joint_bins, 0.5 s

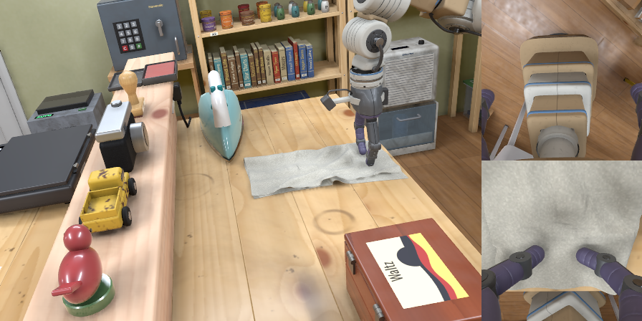R joints -50 144 55 103 -73 25 -77, 406 -310 16, 0 -1 -100, -67 -75 0, 30, tips 0 -25 146, 0 22 146. L joints 126 -13 -90 92 -81 31 -72, 283 -24 61, 0 0 -100, 0 -100 0, 126, tips 0 75 146, 0 -74 147. Torso joints 408. Camera 1129 125 474, -58 -66 -47, -69 71 -14

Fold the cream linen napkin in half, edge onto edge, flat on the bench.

131 121 126 135 127 126 127 114 128 123 128 128 136 127 128 128 128 128 128 128 128 255 128 128 128 128 128 128 128
